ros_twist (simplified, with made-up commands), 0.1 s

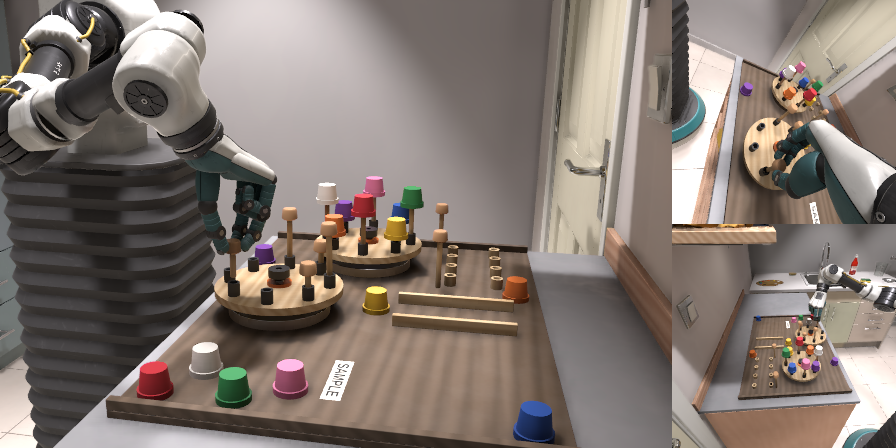R 434 -527 117, 0 -1 -100, 49 87 -1, 12, tips 15 31 124, 24 58 125, 6 58 125, -10 42 56, -22 42 51. Base. Camera 714 -1265 350, -19 95 -26, 98 20 0

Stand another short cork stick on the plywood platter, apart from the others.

twist: {linear: {x: -0.001, y: 0.002, z: -0.013}, angular: {x: 0.00, y: 0.00, z: 0.00}}
gripper: {position: 0.000}
thumb: {thumb_x: 0.000, thumb_y: 0.000, thumb_z: 0.000}
index: {index_x: 0.000, index_y: 0.000, index_z: 0.000}
middle: {middle_x: 0.000, middle_y: 0.000, middle_z: 0.000}
ring: {ring_x: 0.000, ring_y: 0.000, ring_z: 0.000}
little: {little_x: 0.000, little_y: 0.000, little_z: 0.000}
cmd_vel: {linear: {x: 0.000, y: 0.000}, angular: {z: 0.00}}
